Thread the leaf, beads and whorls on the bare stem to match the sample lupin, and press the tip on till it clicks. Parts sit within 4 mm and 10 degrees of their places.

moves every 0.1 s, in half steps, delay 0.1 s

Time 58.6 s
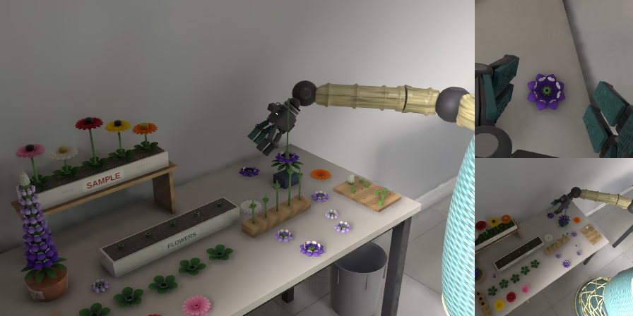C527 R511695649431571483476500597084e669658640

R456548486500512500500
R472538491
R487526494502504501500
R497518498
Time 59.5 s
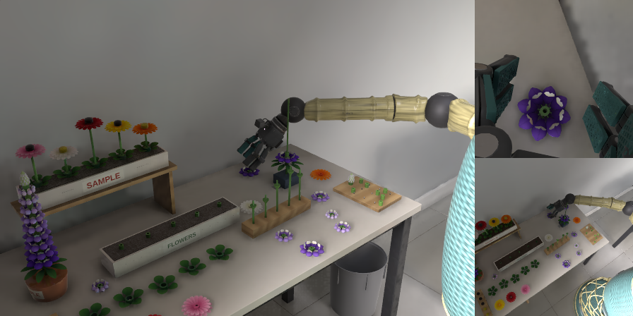C527 R504704648430571487482500598084e663661638

R498508499500502500500
R498514499
R500516500500502500500
R501520498500504500500
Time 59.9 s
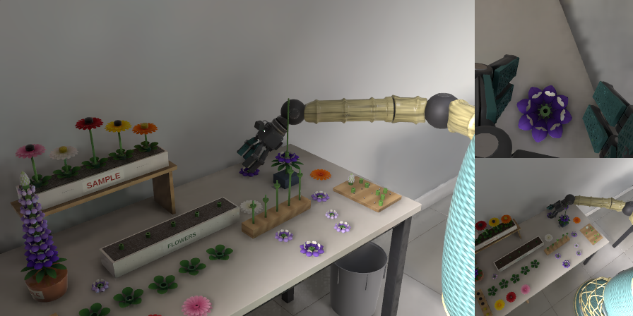C527 R504707648430571488483500599084e663662638

R501522498
R500520500
R500516500
R498510499
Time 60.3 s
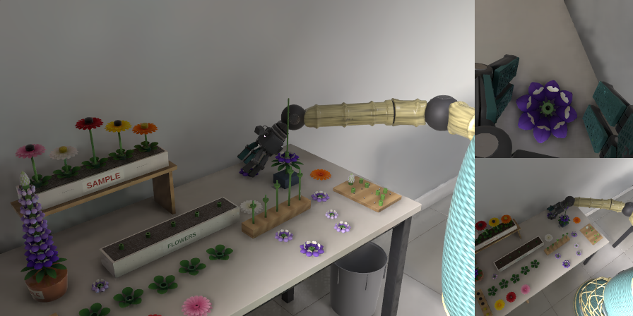C527 R504711648430571489485500599084e663664638

R498504499
R500502500
R500500500500500500485
hold
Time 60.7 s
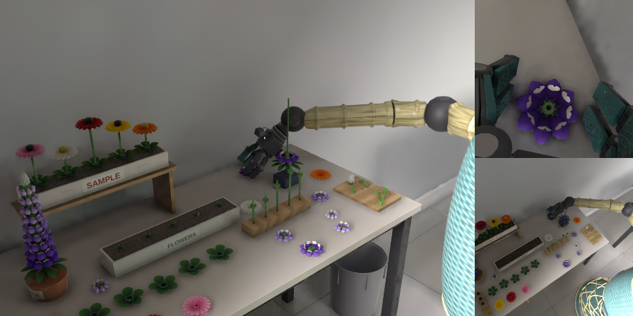C527 R504712648430571489484500599081e663664638

hold
hold
R500500500500500500497
hold
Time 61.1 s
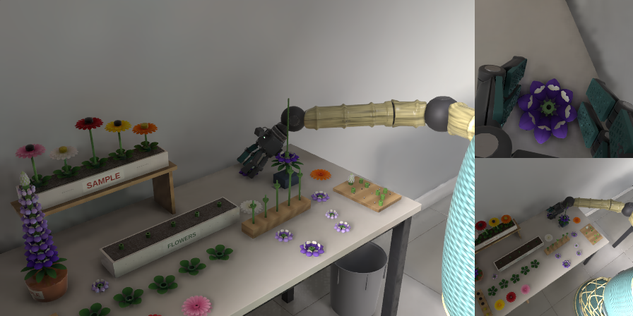C527 R504712648430571489484500599069e663664638

hold
hold
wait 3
R501492498
R501482498
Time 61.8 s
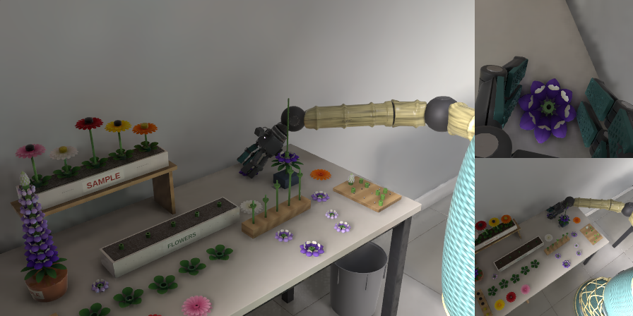C527 R504711647430571489484500599068e663664638

R502460497
R506438495
R512416494500498500500
R516404491
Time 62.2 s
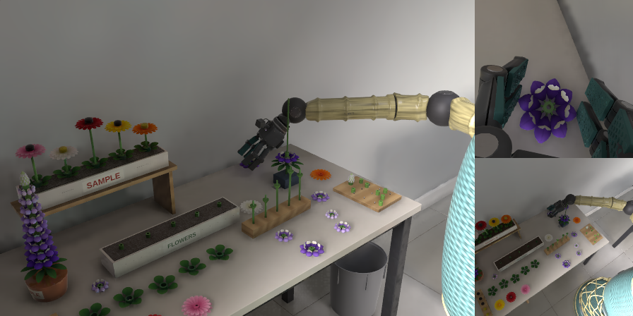C527 R506699647430570489484500599068e665657639

R518396488500496500500
R519392486e515450506
R520392485500496500500e517456504
R521394488498496499500
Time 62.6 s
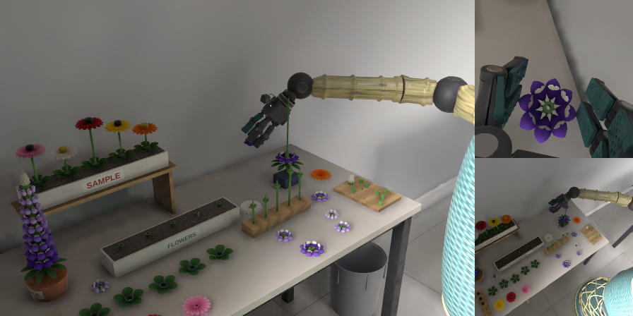C527 R510676644430570487482500598068e669646640

R519392486500496500500
R519394484500496500500
R520392485500496500500
R525396485500496500500
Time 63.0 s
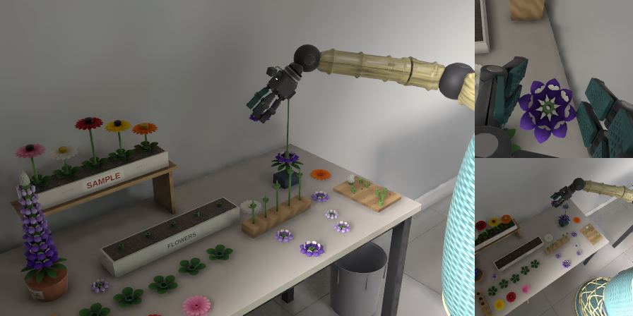C527 R515652641430570486479500598068e672634640

R531402480500494500500
R540412474498494499500
R549434468
R557456464500496500500
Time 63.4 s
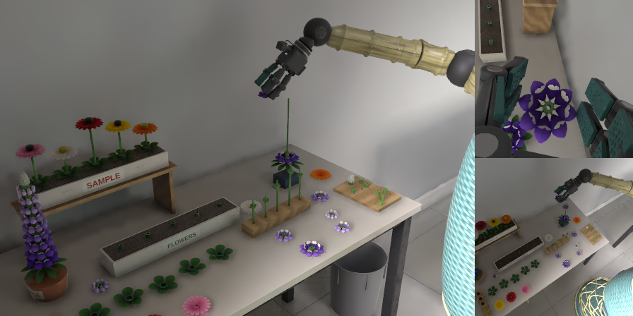C527 R523634635431571483476500597068e679625640

R557482464
R552502468e548506504
R537512475e537514503
R523516484
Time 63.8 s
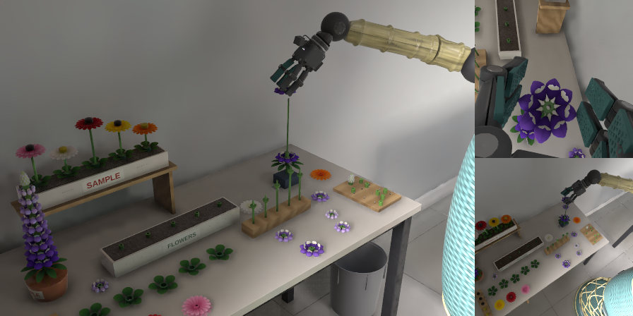C527 R535633628431570483475500597068e689625641

R510512492
R502510497
hold
hold
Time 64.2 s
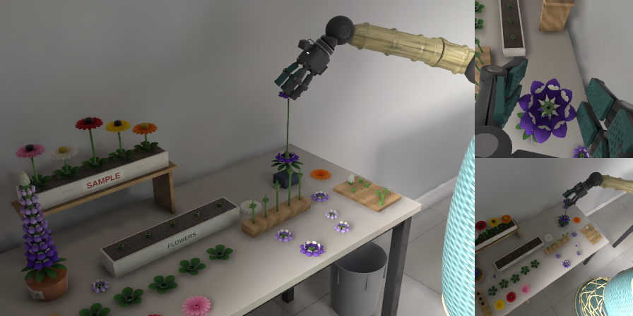C527 R536635627431570482475500597068e691626641

hold
R497502501
R494504501
R494504501
R497504501
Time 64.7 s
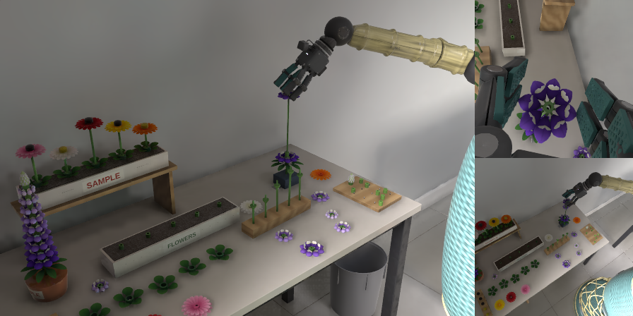C527 R535635628431571482475500597068e690627641

R500504500
R501504498
R500506500
R500506500
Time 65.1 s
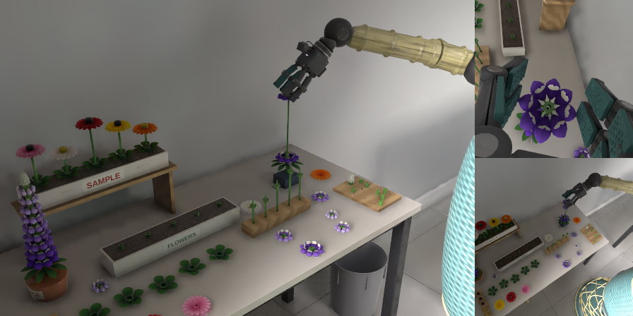C527 R535636628431570482475500597068e690627641

R500504500
hold
hold
R499506497
R499514497
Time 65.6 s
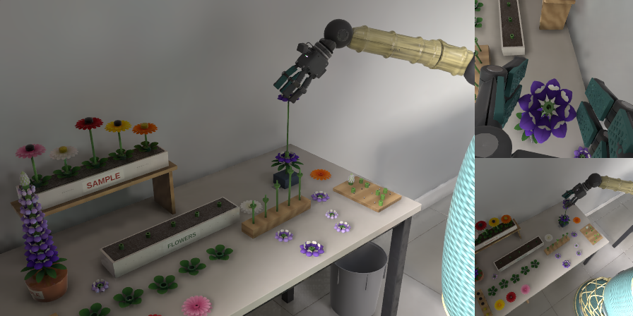C527 R535637628431571482475500597068e691628641

R500528500
R500538500
R498550499
R498556499
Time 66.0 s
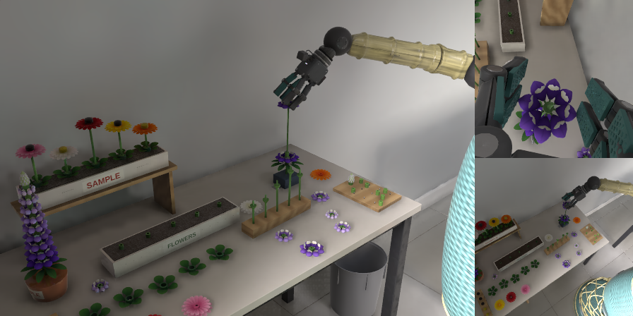C527 R535645628431570482475500597068e692631642

R500562500
R501560498
R501560498
R500562500
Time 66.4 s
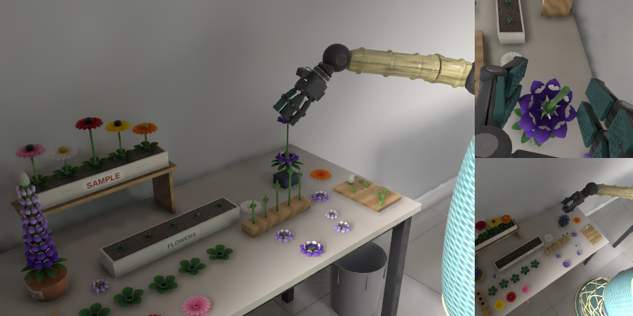C527 R535659628431570482475500597069e693637643

R501562498e503536502
R501560498
R501560498
R499558497
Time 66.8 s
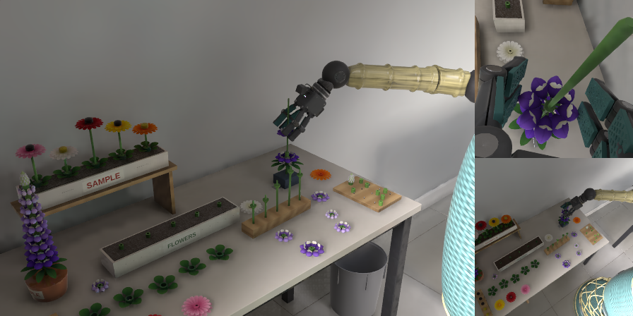C527 R535672628431570482475500597069e694644643

R498550499
R499542497
R499528497
R499514497500500500516
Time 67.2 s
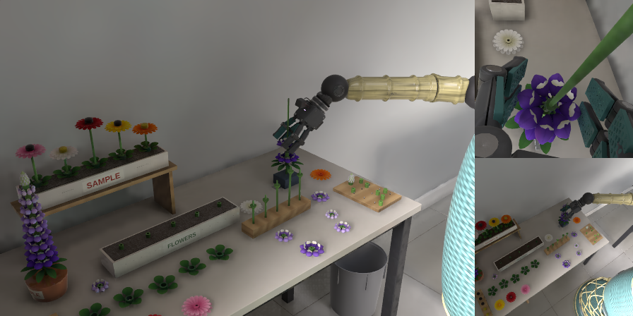C527 R535681628431570482475500597068e694648643

hold
hold
hold
R500500500
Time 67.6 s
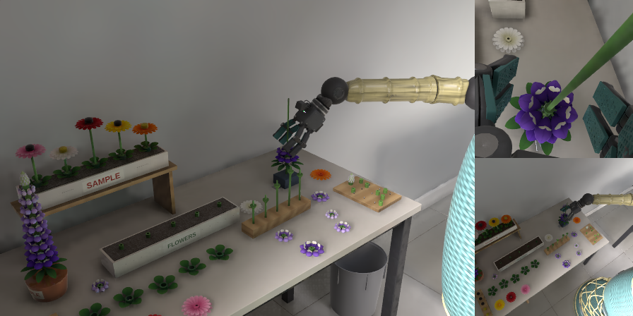C527 R535682628431570482475500597085e694648643

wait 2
R506496502
R517490504
R533482508
R552476512
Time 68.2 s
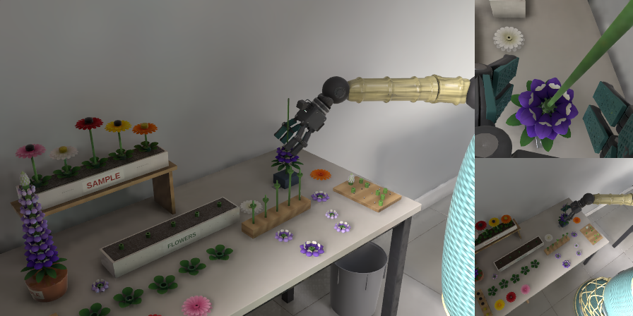C527 R538681628431571482475500597085e698648643

R572474508
R587480502500498500460e582502494
R592492486500494500460
R594508473498490499460
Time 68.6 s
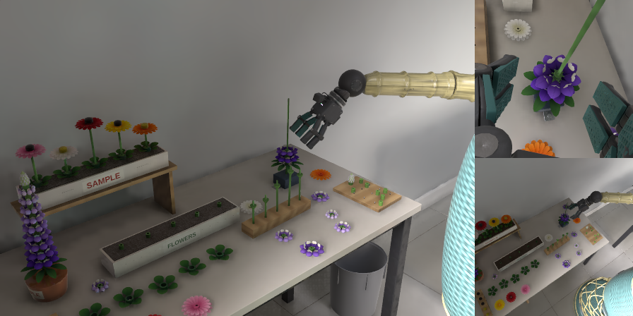C527 R554676629431570482474499597080e716647642

R595516461498490499460
R594520456500488500479
R596522452500488500500
R596524452499488497500e591518471
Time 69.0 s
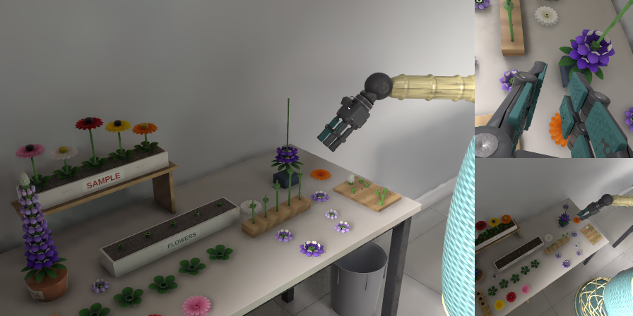C527 R575680621433570477467499594026e736649637

R595522451499488497500
R593524453498488499500
R591528453498488499500
R588534454498488499500
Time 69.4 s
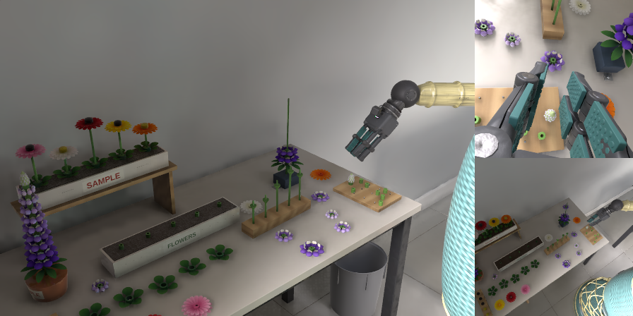C527 R596685611435571472460499592026e755652629

R576544460498488499500
R559552468498490499500
R539550478
R522546486e517522485
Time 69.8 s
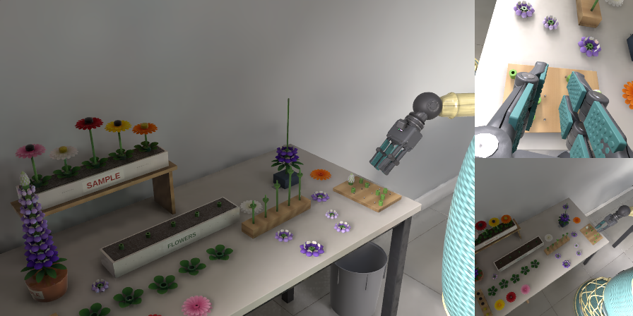C527 R611694604437570467454500589026e768654622

R508530496500498500500e506514495
R501518498e498508499
R498508499
hold
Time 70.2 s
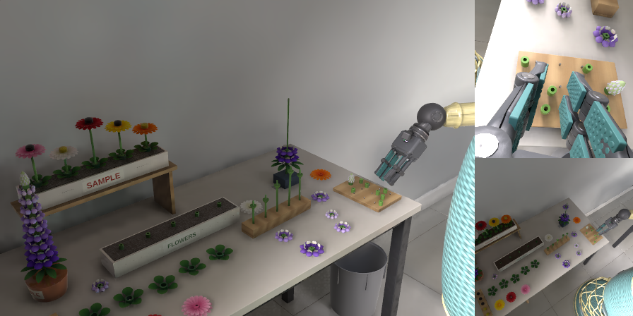C527 R613700603437570466453500588026e769657621

hold
hold
R500504500501500498492
R500508500
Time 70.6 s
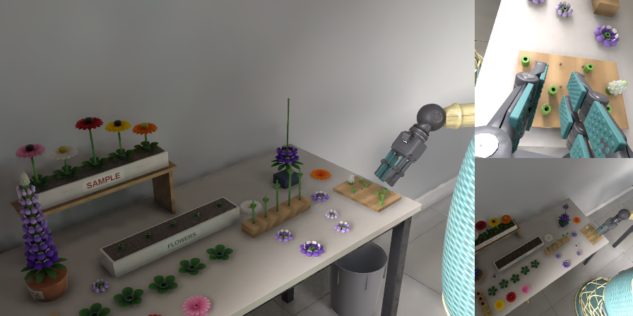C527 R613701603438571467453500588024e768657621

R499516502500500500500
R499522502
R500522500
R498520499
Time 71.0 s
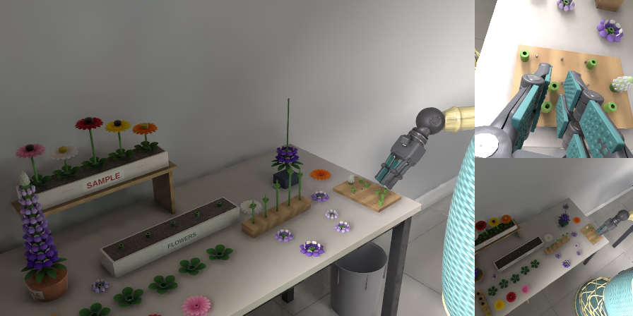C527 R613705603438571466453500588018e768658621

R498514499
R500508500
hold
hold
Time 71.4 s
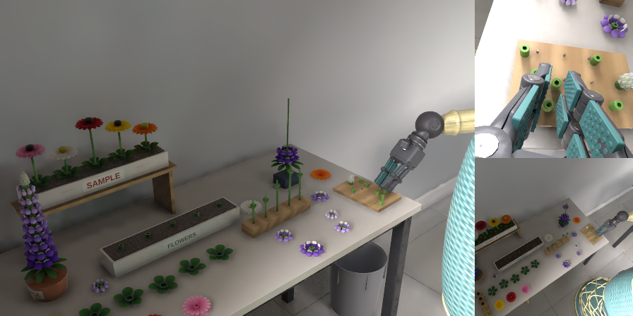C527 R613707603438571466453500588018e768659621

R498500499500500500492
hold
hold
R500500500500500500497
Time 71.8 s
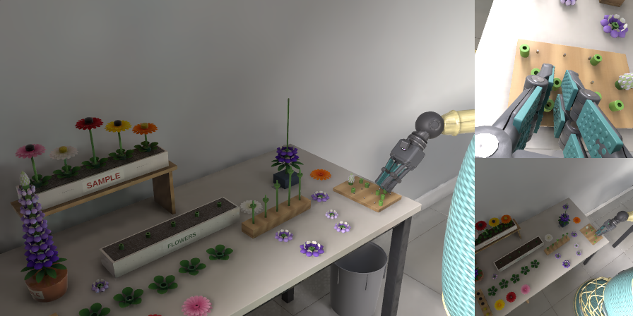C527 R613707603438571466453500588012e768659621

hold
R500500500500500500497
R498500499500500500497
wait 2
R500492500
R497484501
R489468502
R479454505500502500500
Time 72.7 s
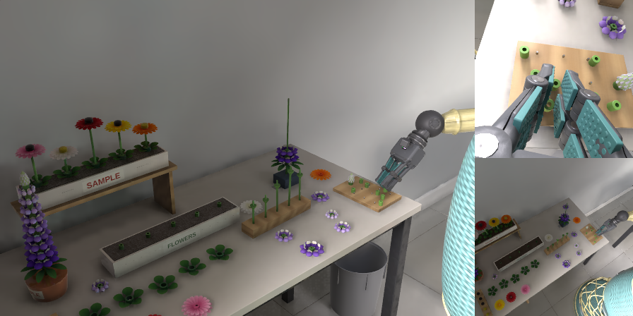C527 R612705603438571466453500588012e767658621

R465440512500504500500
R453432516500504500500
R440426517500506500500e444480535
R435426520500508500500e434484535
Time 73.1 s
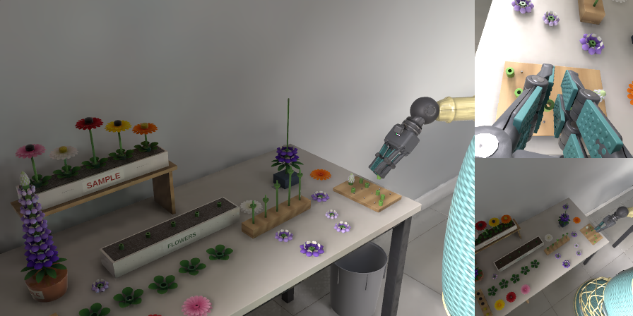C527 R604692606437571468455500589012e758653627

R432424521500506500500
R431426523500506500500
R432428521502508501500
R432426521502508501500
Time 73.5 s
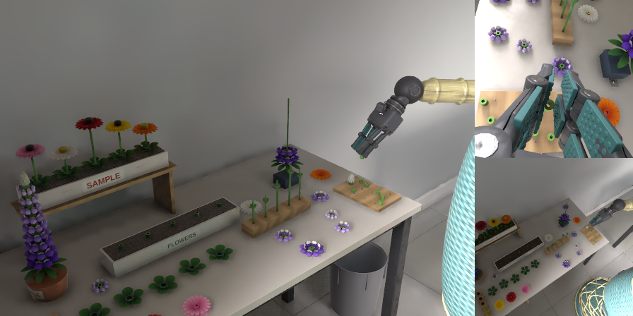C527 R589675611436571471460501591012e744647634

R434424522500508500500
R432426521500508500500
R432426521502508501500e431466518
R434426522502506501500e431468515
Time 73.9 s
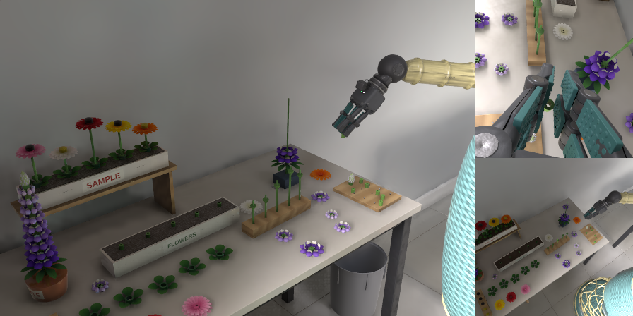C527 R574659615434571475465500594012e728639639

R432426524500506500500e430462513
R431424523500508500500e430458510
R429428521502508501500
R429432521502508501500
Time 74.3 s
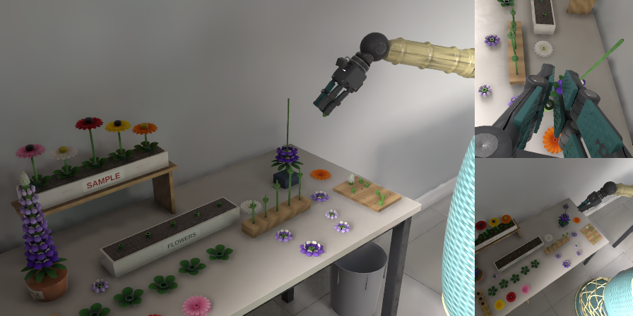C527 R560642620433571478469500595012e712630641

R428442523500508500500
R428454523500506500500
R435474520502506501500
R449490518
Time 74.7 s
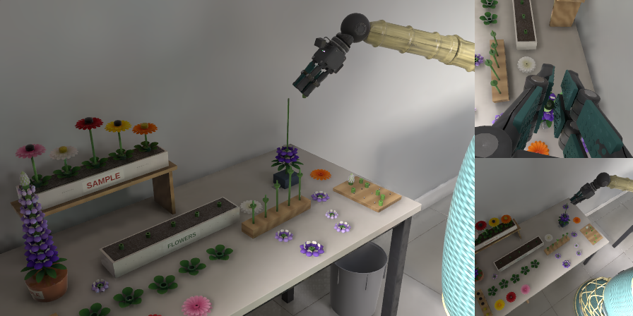C527 R544631625432571481474500596012e697623641

R466504513
R480512508
R489514502
R496508499
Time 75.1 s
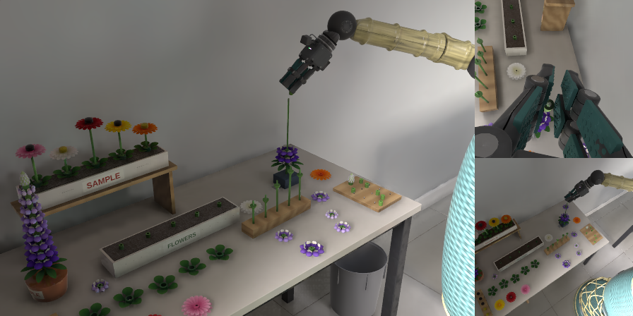C527 R537632628432571482475500597012e692623641

hold
hold
R496502499
R493504500
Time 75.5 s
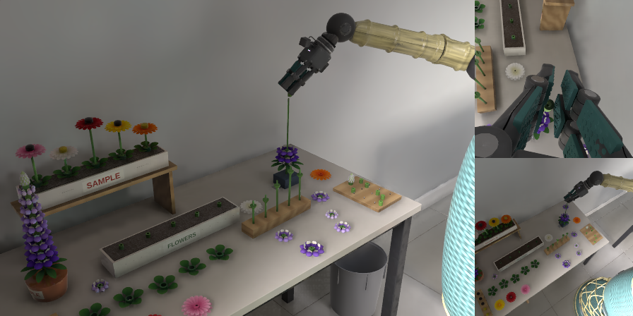C527 R537633628432571483475500597012e692624641

R496508499
R498508499
R500508500
R500508500
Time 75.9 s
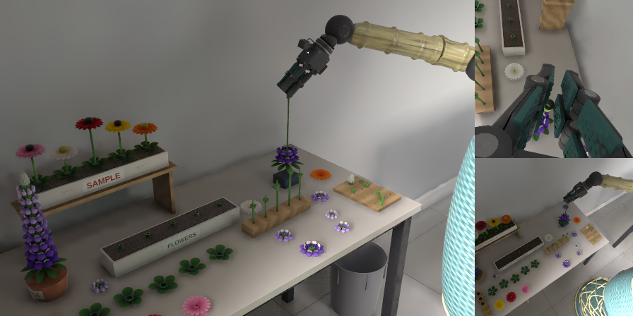C527 R536634628432571483475500597012e691624641

hold
hold
hold
R498508499
R498520499
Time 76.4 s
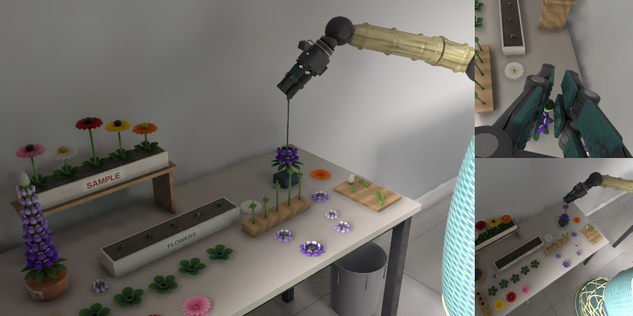C527 R536635628432571483475500597012e691625641

R500538500
R501552498e507532505
R501568498
R500580500
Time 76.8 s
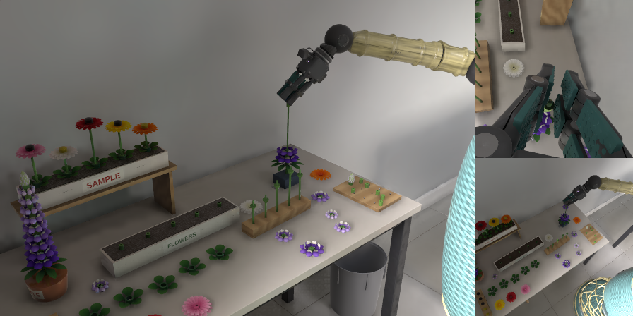C527 R536644628432571483475499597012e693631642

R498582499
R501582498
R500582500
R500578500
